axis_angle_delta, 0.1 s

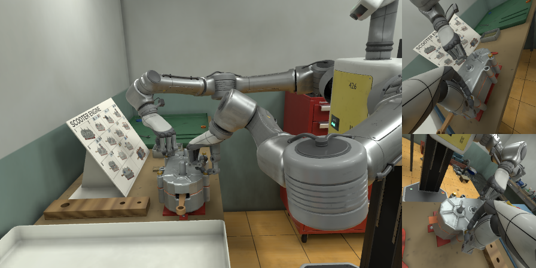R 685 -71 893, 1 0 -100, -70 71 0, 2, tips 18 37 122, 19 64 124, 7 47 80, -11 44 71. L 550 75 893, -1 0 -100, -83 56 1, 0, tips 18 -38 122, 19 -63 124, 7 -47 80, -10 -44 71. Base. Camera 546 822 1243, 2 -96 -30, -100 -1 -4

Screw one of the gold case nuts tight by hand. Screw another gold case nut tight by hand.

right position: -0.2 0.2 0.0; rotation: -0.03 0.03 1.00 15.0; gripper: 0.0; thumb: 0.1 0.4 0.0; index: 0.0 -0.5 0.0; middle: 0.0 0.0 0.0; ring: 0.0 0.0 0.0
left position: 0.1 0.0 0.1; rotation: 0.01 -0.04 1.00 15.0; gripper: 0.0; thumb: 0.1 -0.5 0.0; index: 0.0 -0.2 -0.1; middle: 0.0 0.0 0.0; ring: 0.0 0.0 0.0
base: 0.0 0.0 0.0
